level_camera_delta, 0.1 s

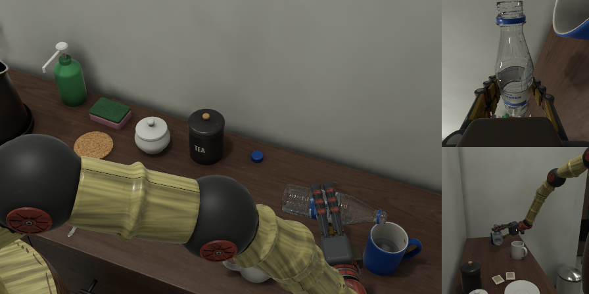R 223 990 735, -4 9 100, 17 98 -8, 60. Camera 1118, 1 74 67, 100 -1 0

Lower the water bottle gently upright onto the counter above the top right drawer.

R500500500500500500493
